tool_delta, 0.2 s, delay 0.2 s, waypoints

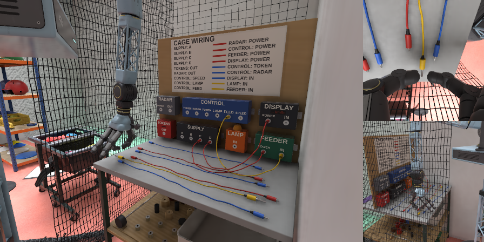R -297 336 886, -15 99 2, -53 -6 -85, 13, tips 0 -19 158, 30 125 157, 0 17 160, -30 125 157. Base. Camera 390, 0 22 98, 100 0 0

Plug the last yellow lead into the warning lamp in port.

R501500502500491499506t500496500i500500499m500503500r500500500 B500500500
